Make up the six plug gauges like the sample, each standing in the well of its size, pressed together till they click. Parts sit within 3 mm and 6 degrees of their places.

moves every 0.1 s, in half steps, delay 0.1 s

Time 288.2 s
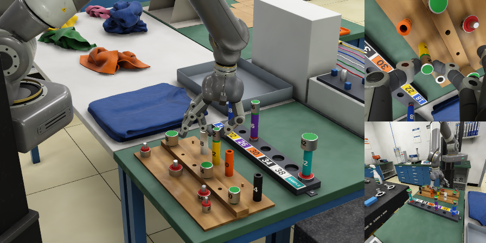C528 R523695598490600501401490510014t500483673i530594677m500520676r470594676e482552554

hold
R496506499
R496478499
R497442501
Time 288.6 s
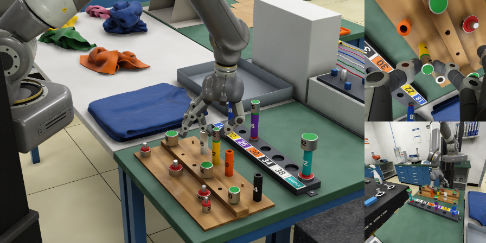C528 R523694598490599501401490510014t500483673i530594677m500520676r470594676e482552553

R499412494
R494418469500504500500
R492440444501506503500
R489462420501508503500
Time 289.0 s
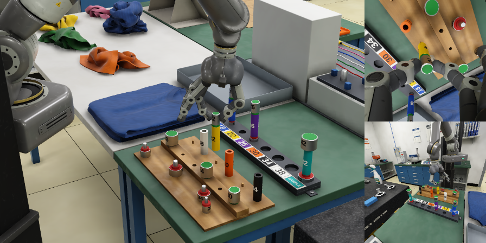C528 R522680595490600501401490511014t500483673i530594677m500520676r470594676e474543549

R488480404500508500500
R485492398500508500500
R484498399500510500500
R485504398499510502500
